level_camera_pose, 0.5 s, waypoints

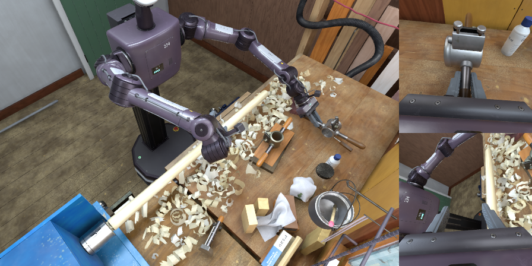R 70 739 581, 12 46 88, 61 67 -43, 66. L 586 984 763, 59 56 -58, -70 0 -72, 19. Camera 1065, 0 81 58, 100 0 0
R517685395512546588561567457066 L647746441559556442430500428019

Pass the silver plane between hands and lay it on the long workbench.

R517685395512546588561566457066 L647756440559555441430500429000
